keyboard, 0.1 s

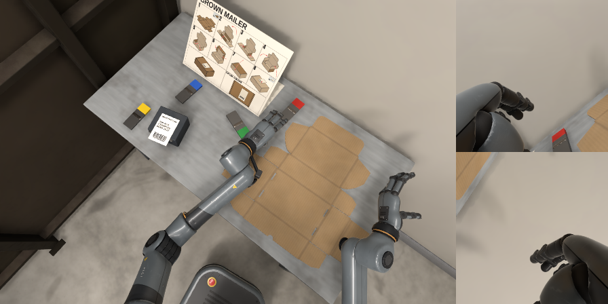R 543 790 124, 93 18 31, -29 -15 94, 96, tips 17 -13 122, 29 106 123, 6 107 125, -18 107 121. L 174 916 381, 41 79 46, -54 61 -58, 96, tips 17 13 122, 29 -106 123, 6 -107 125, -18 -107 121. Base. Camera 1827, 1 95 31, 100 -1 0

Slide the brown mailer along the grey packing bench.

R> a1 f19 w2 i2 j9
